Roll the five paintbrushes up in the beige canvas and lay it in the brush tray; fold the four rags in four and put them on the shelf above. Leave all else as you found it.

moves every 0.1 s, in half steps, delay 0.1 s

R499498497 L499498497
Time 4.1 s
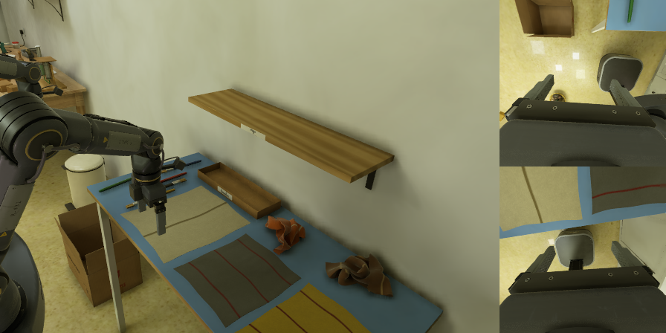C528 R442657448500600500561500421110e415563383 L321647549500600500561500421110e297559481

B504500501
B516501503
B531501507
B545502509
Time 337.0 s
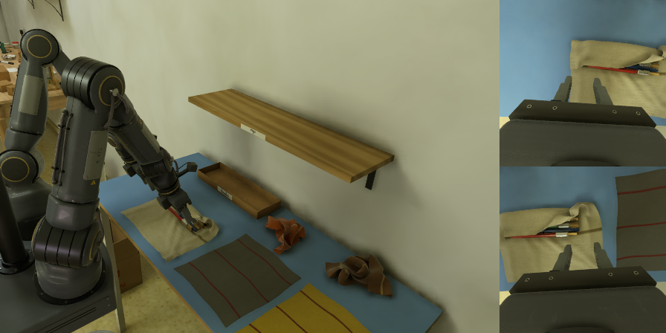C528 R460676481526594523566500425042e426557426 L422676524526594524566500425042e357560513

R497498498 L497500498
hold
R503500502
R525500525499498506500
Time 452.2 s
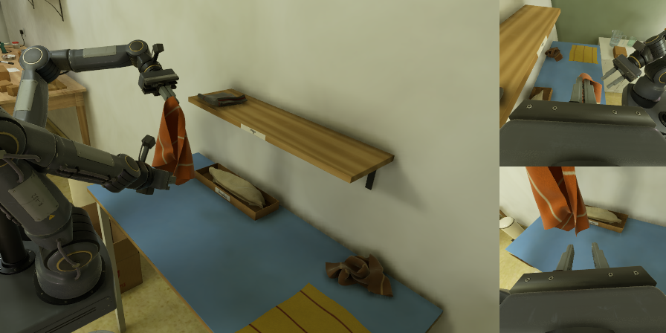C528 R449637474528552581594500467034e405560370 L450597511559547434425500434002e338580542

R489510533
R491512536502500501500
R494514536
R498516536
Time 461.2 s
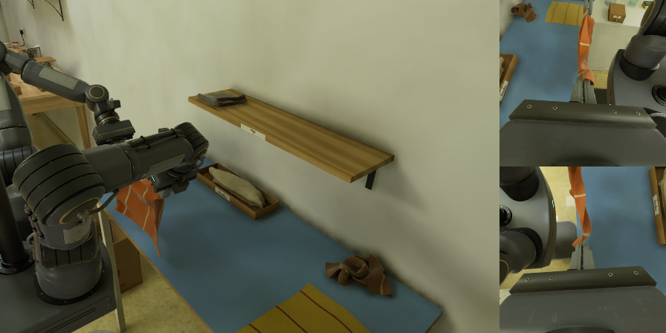C528 R451637451465585540575500566002e438572358 L416637490551564442425500434002e313572526

R503516502498500499500 L503516504
R511520509 L512520511503500502500
R520522518497500498500 L520522518
R526524524 L526524524503498504500
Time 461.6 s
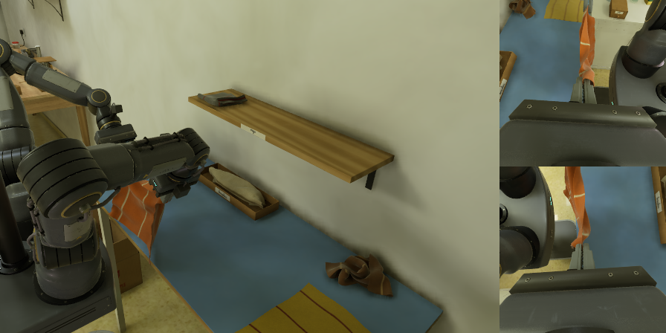C528 R452641452465585539575500566002e438571361 L418641492550565443425500434002e315573528

R530526528497500496500e513474558 L530528528
R533530528e535496540 L533530528503500502500
R534536529499500497500 L533538530503500502500
R538544530499500497500 L537544532503500502500
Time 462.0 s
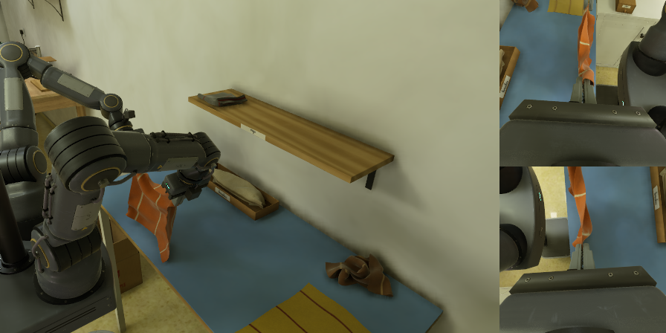C528 R458646457466586538575501566002e443567371 L423647497549567444425500434002e323576536

R540552534497500496500 L540550534503498502500
R544558541 L543556538503498502500
R545560542 L544560541503500502500
R546560540499500497500 L545560542503500502500
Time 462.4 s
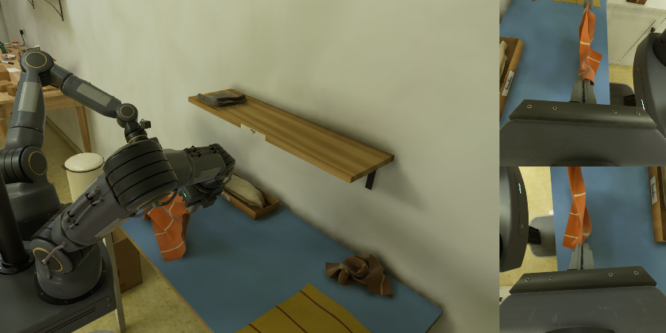C528 R468659466467587536575501566002e461577375 L434659506548569445425500434002e334584545

R543556538497500496500 L544556541503498502500
R543554538 L542554540503498504500
R541548537496500500500 L541550537502500505500
R540544534495500502500 L540546534502500505500
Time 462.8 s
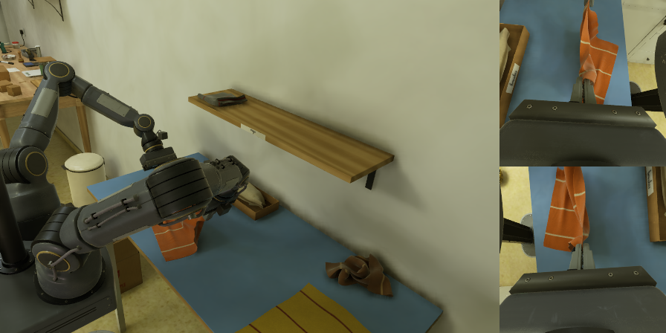C528 R478671475468588535575501566002e474588384 L443671514546571446425499434002e345593552

R538544535495500502500 L538544535502500505500
R538544535495500502500 L538542535501500507500
R537540532495500502500 L536540534501500507500
R539540533495500502500 L539542533501498507500
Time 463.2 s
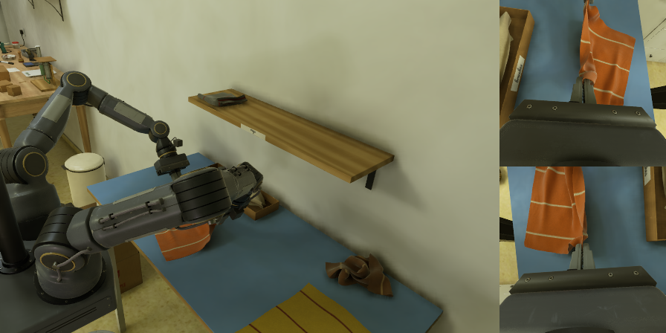C528 R487681483466589531574505567002e482597394 L452681522542573446425495435002e356602556

R536538534496500500500 L537540532501498507500
R536538534495500502500 L536538534501500507500
R535536531495500502500 L534534533501500507500
R529528526496500500500 L529528526501500507500
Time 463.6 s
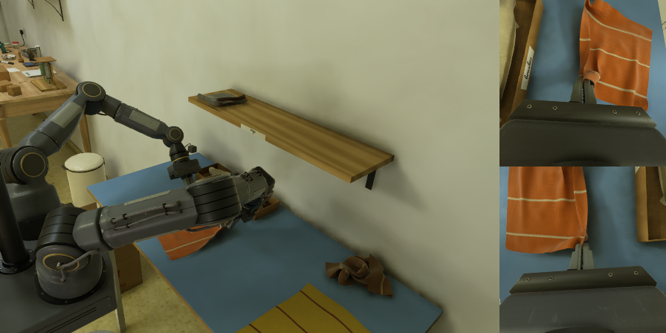C528 R495689490465590527574509566002e488607405 L460690529538575446425491434002e366610557

R515514513 L515516513
hold
hold
R498498499
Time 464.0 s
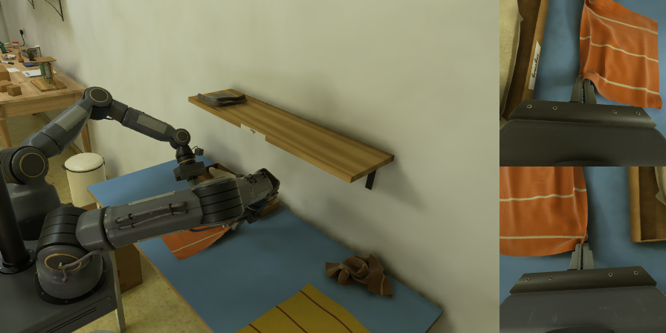C528 R498692492465590526574510566002e489611410 L463693532536576446425489434002e371614556

hold
hold
hold
R500500500 L503498506511498488500
R500502500503500499500 L508496511523498479500
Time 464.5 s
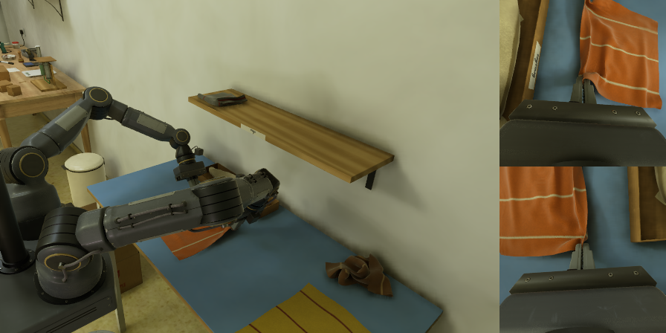C528 R498692492465590526574510566002e489611410 L463693532536576446425489434002e371614556

R500504500505500498500 L507494513528498474500
R503502499506500497500 L507496513528498474500
R503502499506500497500 L507496513528498474500
R502502501505500496500 L507496513528498474500
